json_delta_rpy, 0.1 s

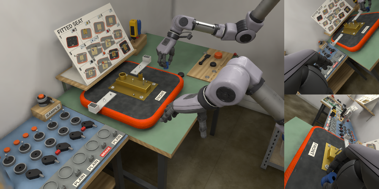R 515 -305 149, 0 0 -100, 70 71 0, 19, tips 16 28 124, 22 61 125, 5 63 125, -12 43 56, -28 40 51. L 475 325 325, 6 7 -100, -74 67 0, 96, tips 15 12 123, 26 -105 124, 5 -106 125, -16 -106 122, -40 -102 103. Base. Camera 567 899 893, 5 -78 -62, -100 -5 -3

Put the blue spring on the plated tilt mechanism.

{"right": {"position": {"x": 19.0, "y": 13.2, "z": 6.6}, "grip": 0.04, "thumb": {"thumb_x": -1.5, "thumb_y": -0.5, "thumb_z": -0.1}}}
